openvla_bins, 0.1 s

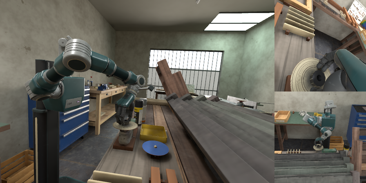R -58 145 615, -7 99 11, -53 6 -84, 46, tips 15 16 124, 23 77 125, 6 77 125, -10 40 65, -22 39 59. Base. Camera 354, 7 -99 -11

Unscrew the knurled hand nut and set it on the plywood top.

128 128 127 125 171 132 122 128 128 128 128 128 128 128 128 128 128 128 128 128 128 128 128 128 128
